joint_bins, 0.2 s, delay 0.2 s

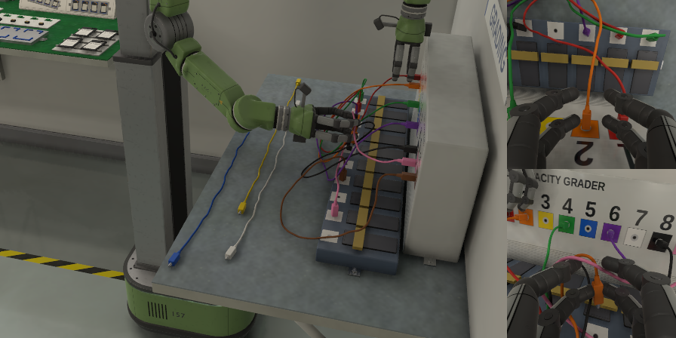R joints 31 -30 13 89 -87 49 133, 480 -249 128, 99 16 -7, 17 -97 18, 22, tips 19 -18 147, 18 20 146, -18 18 148, -18 -3 144. L joints -25 33 23 50 51 -135 -12, 582 -42 189, -1 -1 -100, -4 100 -1, 28, tips 18 22 146, 18 -23 147, -18 -21 146, -18 21 146. Torso joints 830. Base. Camera 528 -1503 816, -18 81 -55, 97 23 2

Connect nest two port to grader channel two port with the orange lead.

128 130 126 129 128 128 128 45 128 128 128 128 128 128 128 128 128 128 128 128 135 84 147 169 138 114 169 57 128 128 128 128 128 128 128 128 128 128 128 128 128 128 128 128
